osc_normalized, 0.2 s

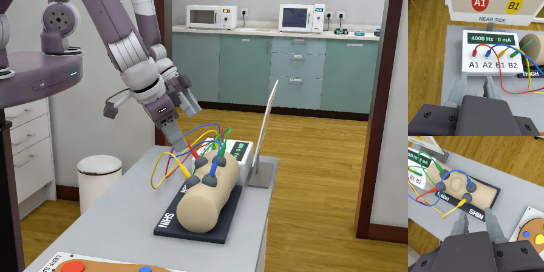R 539 -232 1012, 31 39 -87, 58 -80 -15, 35. L 467 255 947, 63 -12 -77, -19 -98 0, 35. Base. Camera 781 -1132 1323, -19 93 -31, 98 20 2

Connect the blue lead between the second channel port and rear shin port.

done
